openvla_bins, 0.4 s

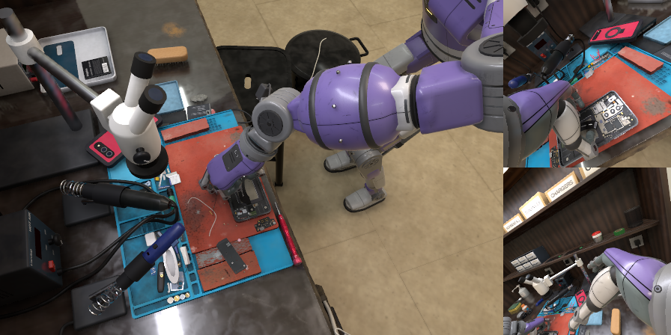R -109 -477 687, 6 100 -4, -98 6 -20, 96, tips 15 -12 123, 21 106 124, 4 106 125, -13 107 122. L -32 33 750, 14 46 88, 94 -35 4, 34, tips 15 -13 109, 15 -80 111, 6 -44 74, -10 -40 66. Camera 676, 1 -51 -86

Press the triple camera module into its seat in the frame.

128 128 128 128 128 128 255 128 128 128 128 128 128 128 128 128 128 128 128 127 129 129 128 128 128 90 128 128 128 128 128 127 128 128 128 128 128 128
